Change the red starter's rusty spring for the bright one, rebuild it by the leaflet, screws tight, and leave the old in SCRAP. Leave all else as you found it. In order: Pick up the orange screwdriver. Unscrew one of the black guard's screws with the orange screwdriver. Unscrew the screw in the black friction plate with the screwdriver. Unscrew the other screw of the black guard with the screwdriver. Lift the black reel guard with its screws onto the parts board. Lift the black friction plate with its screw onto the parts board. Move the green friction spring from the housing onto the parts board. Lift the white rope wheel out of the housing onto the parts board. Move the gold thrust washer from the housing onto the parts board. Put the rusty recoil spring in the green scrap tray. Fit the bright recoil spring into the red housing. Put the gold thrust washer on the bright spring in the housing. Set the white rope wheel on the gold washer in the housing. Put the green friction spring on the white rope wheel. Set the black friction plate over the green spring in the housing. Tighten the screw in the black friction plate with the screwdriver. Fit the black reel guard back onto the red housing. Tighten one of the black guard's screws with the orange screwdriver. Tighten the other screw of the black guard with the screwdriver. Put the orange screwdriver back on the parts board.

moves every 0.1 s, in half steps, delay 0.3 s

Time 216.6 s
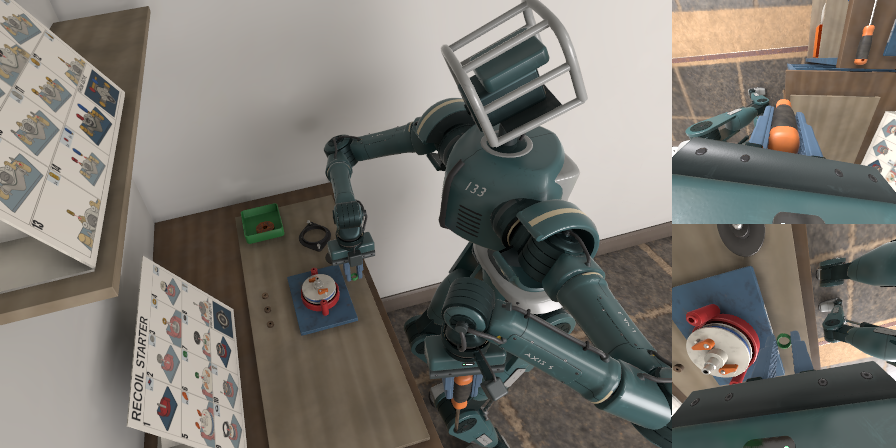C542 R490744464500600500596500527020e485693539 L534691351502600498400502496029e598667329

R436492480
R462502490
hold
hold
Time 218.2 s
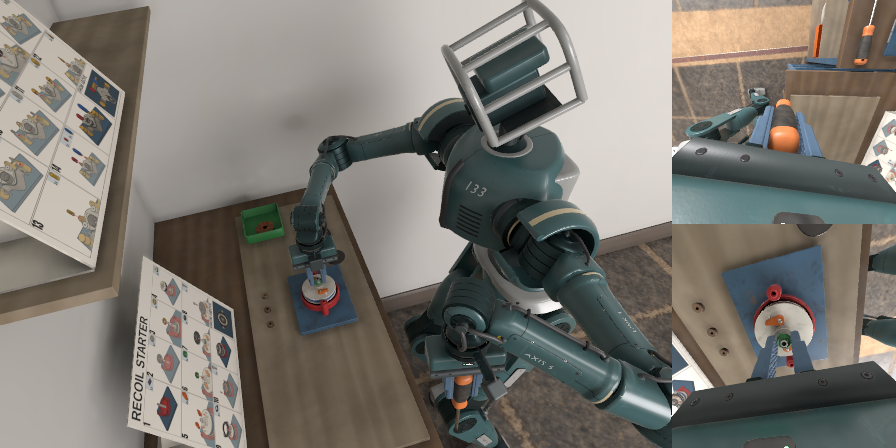C542 R467738457500600500596500527020e482689531 L534691351502600498400502496029e598667329

R499500498500500500512
hold
hold
R500500500
R500488500
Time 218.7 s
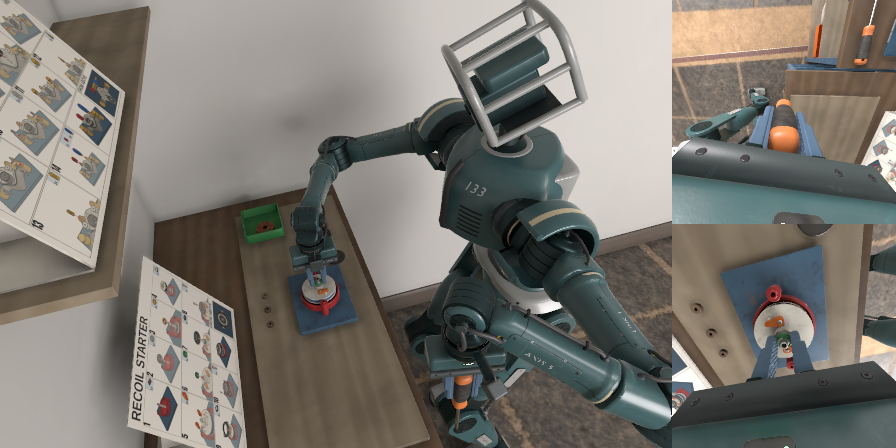C542 R467739457500600500596500527020e482690531 L534691351502600498400502496029e598667329

R500464500
R503456512
R509466530
R513488554500500500503
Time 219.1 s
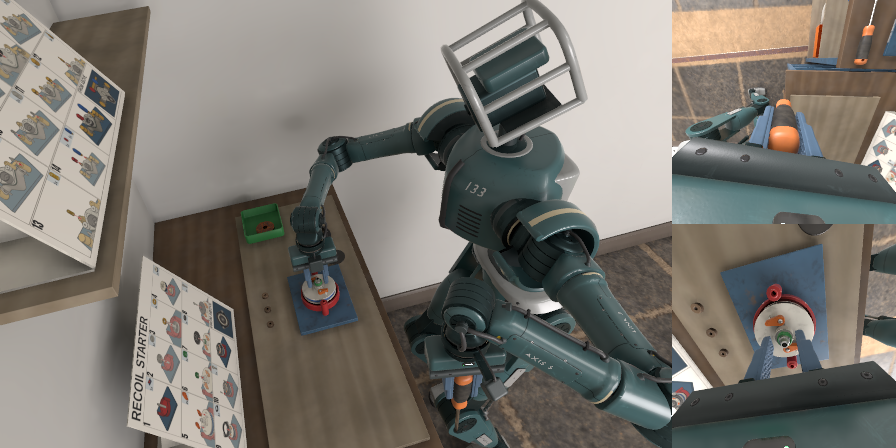C542 R467739457500600500596500527032e482689531 L534691351502600498400502496029e598667329

R517504575
R521518588
R523526591
R522532586
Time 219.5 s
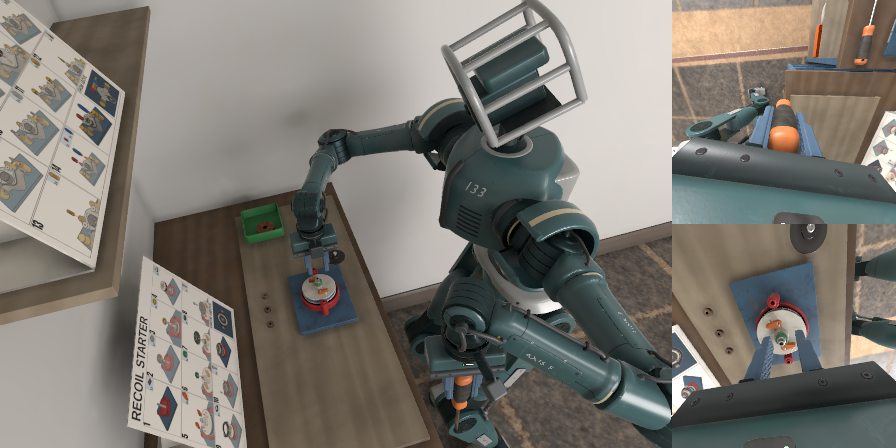C542 R468732463500600500596500527032e483686537 L534691351502600498400502496029e598667329

R522534586
R519534579
R514534568
R510526544
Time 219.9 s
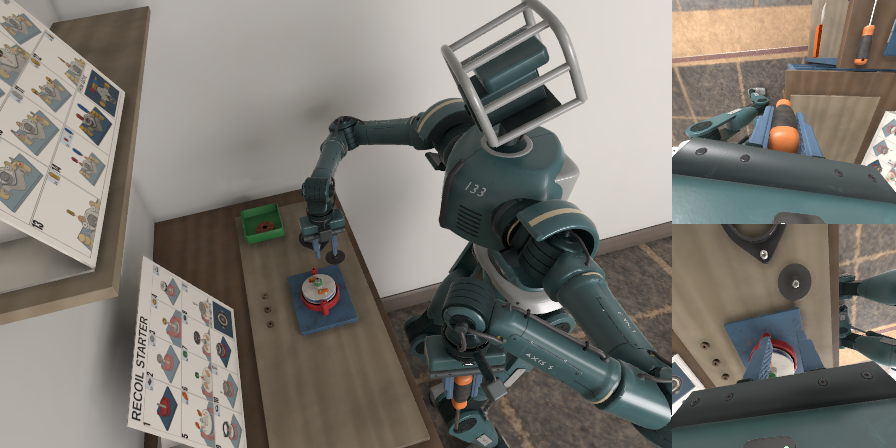C542 R473737482500600500596500527035e491687555 L534691351502600498400502496029e598667329

R506512520
hold
hold
R497526499
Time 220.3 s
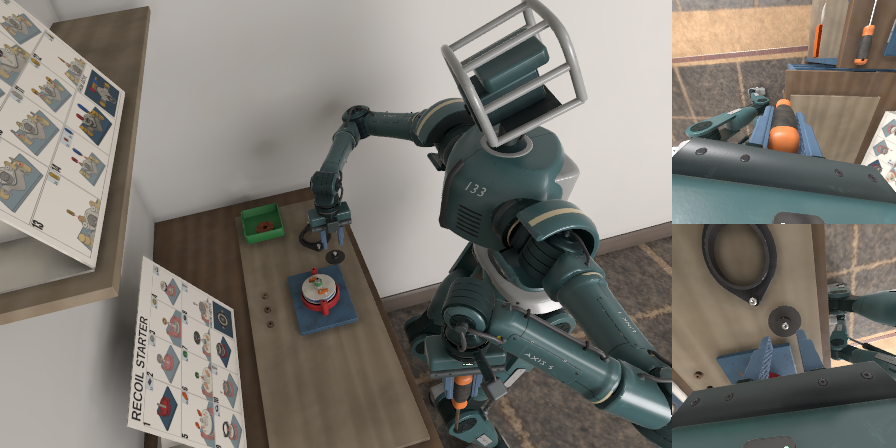C542 R476743495500600499596500527035e500687568 L534691351502600498400502496029e598667329

R498550501
R500558500
R500544500501500502500
R500526500
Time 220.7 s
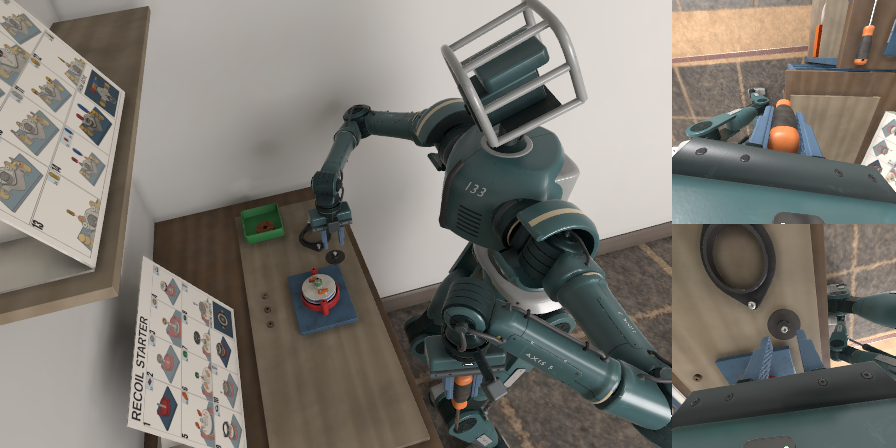C542 R476744496500600500596500527035e500688568 L534691351502600498400502496029e598667329

hold
hold
R500500500500500500478
hold
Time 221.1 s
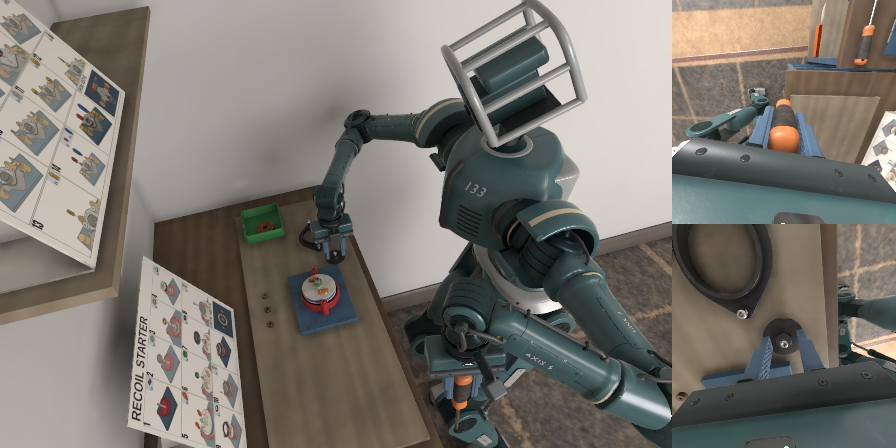C542 R476755496500600500596500527035e501691567 L534691351502600498400502496029e598667329

hold
hold
hold
hold
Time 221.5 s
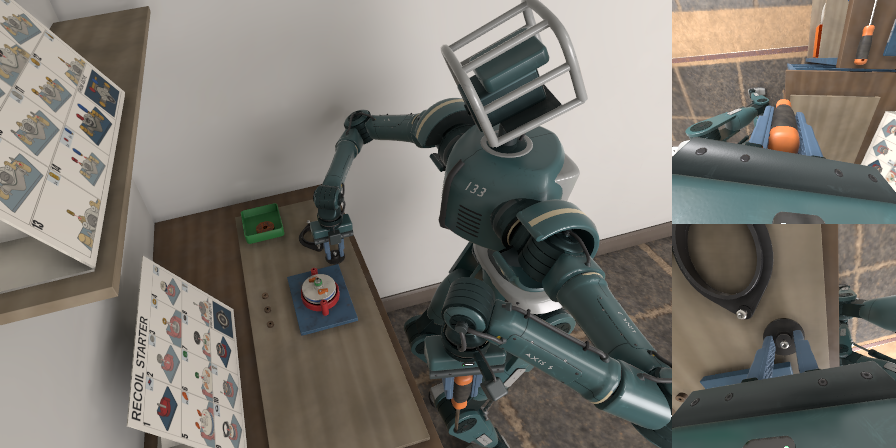C542 R476755496500600500596500527023e501691567 L534691351502600498400502496029e598667329

R499474498
R499448496
R495434479
R492436460
R485436435
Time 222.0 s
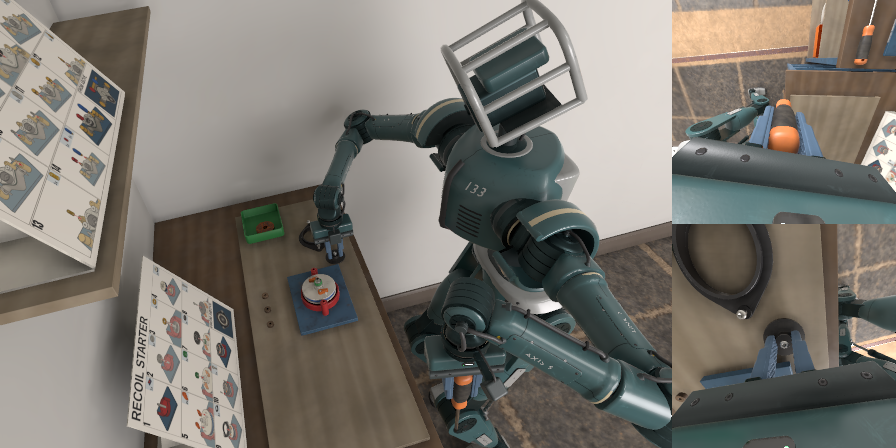C542 R476754496500600500596500527021e501691567 L534691351502600498400502496029e598667329

R481442421499500498500
R478450411
R478456406
R477464405
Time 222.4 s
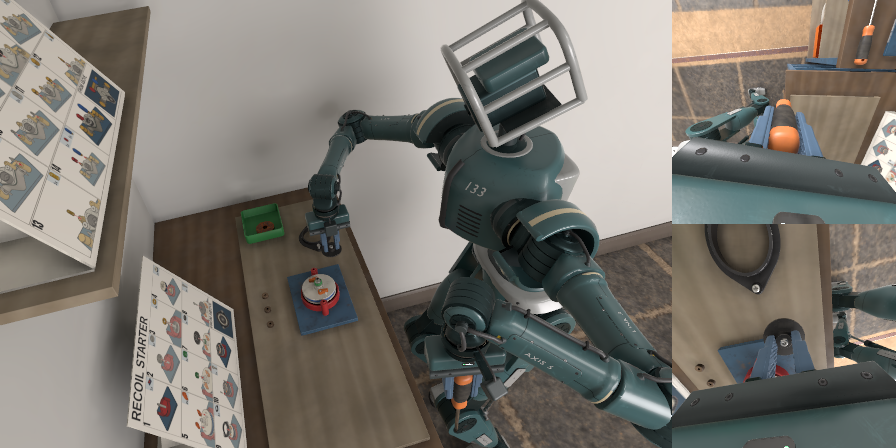C542 R474740488500600500596500527021e495688561 L534691351502600498400502496029e598667329

R477474409
R482494427
R488510450
R493512476
